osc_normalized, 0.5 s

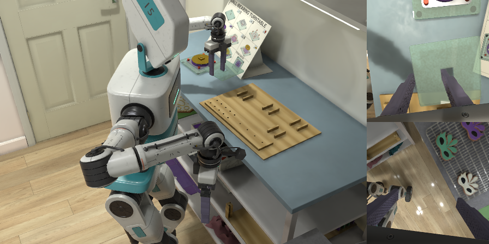R 324 -392 197, 0 0 -100, 0 -100 0, 128. L 237 552 88, 1 -1 -100, 68 73 0, 58. Base. Camera 428 -1289 1194, -15 78 -61, 98 18 -2

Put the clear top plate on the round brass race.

[0.000, 0.000, 0.000, 0.000, 0.000, 0.000, -1.00, -0.446, 0.559, -0.002, -0.009, -0.004, -0.051, 0.28, 0.000, 0.000, 0.000]
